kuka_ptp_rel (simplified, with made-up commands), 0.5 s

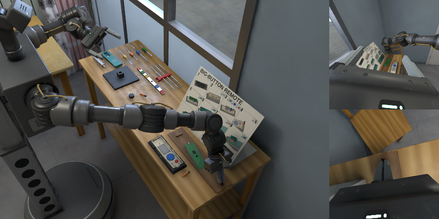R joints 87 39 -127 26 -67 10 -4, 578 -701 33, -1 -39 -92, -100 3 0, 3. L joints 86 17 -54 136 -51 -37 -83, 403 -104 444, 33 -94 -7, -87 -28 -40, 110. Torso joints 695. Base. Camera 10 -1120 1133, 39 59 -71, 83 -56 0

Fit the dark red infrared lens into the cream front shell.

R: PTP_REL {A1 6.04, A2 4.09, A3 2.15, A4 9.09, A5 -3.44, A6 -5.43, A7 -0.15}
R: GRIP(0.4)
L: PTP_REL {A1 0.13, A2 -0.05, A3 -0.04, A4 0.10, A5 -0.08, A6 -0.10, A7 0.19}
